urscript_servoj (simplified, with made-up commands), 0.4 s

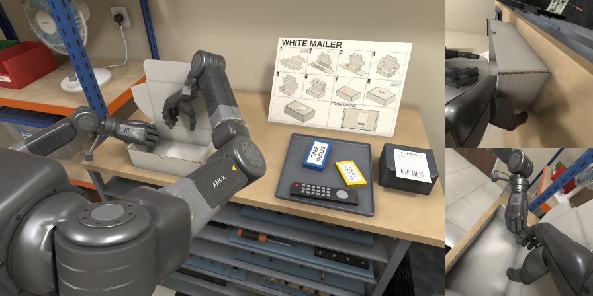R joints 67 10 -43 63 75 -88 -49, 556 -9 973, 0 0 -100, 2 100 0, 54, tips 15 12 124, 21 81 125, 4 81 125, -13 82 122, -27 84 109. L joints 37 36 -40 97 60 -50 -68, 560 138 875, 66 2 -75, -3 100 0, 22, tips 14 -29 124, 21 -65 125, 4 -66 125, -13 -66 121, -27 -68 109. Torso joints 308. Base. Camera -97 -415 1470, 72 31 -62, 34 -94 -7
right: servoj([1.1756, 0.1668, -0.7492, 1.0982, 1.3164, -1.5351, -0.8603])
right: rq_move(112)
right: set_thumb([0.015, 0.012, 0.124])
right: set_index([0.021, 0.081, 0.125])
right: set_middle([0.004, 0.081, 0.125])
right: set_ring([-0.013, 0.082, 0.122])
right: set_little([-0.027, 0.084, 0.109])
left: servoj([0.6542, 0.6299, -0.7030, 1.6891, 1.0439, -0.8682, -1.1934])
left: rq_move(197)
left: set_thumb([0.014, -0.029, 0.124])
left: set_index([0.021, -0.065, 0.125])
left: set_middle([0.004, -0.066, 0.125])
left: set_ring([-0.013, -0.066, 0.121])
left: set_little([-0.027, -0.068, 0.109])
set_torso([0.308])
set_base([0.000, 0.000, 0.0000])

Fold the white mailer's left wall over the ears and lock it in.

right: servoj([1.1488, 0.3190, -0.6974, 1.2552, 1.3509, -1.5863, -0.8684])
right: rq_move(136)
right: set_thumb([0.015, 0.021, 0.124])
right: set_index([0.021, 0.077, 0.125])
right: set_middle([0.004, 0.079, 0.125])
right: set_ring([-0.013, 0.079, 0.122])
right: set_little([-0.027, 0.081, 0.109])
left: servoj([0.7656, 0.6542, -0.6703, 1.7801, 1.0714, -1.0113, -1.0844])
left: rq_move(193)
left: set_thumb([0.015, -0.027, 0.124])
left: set_index([0.021, -0.066, 0.125])
left: set_middle([0.004, -0.067, 0.125])
left: set_ring([-0.013, -0.067, 0.121])
left: set_little([-0.027, -0.069, 0.109])
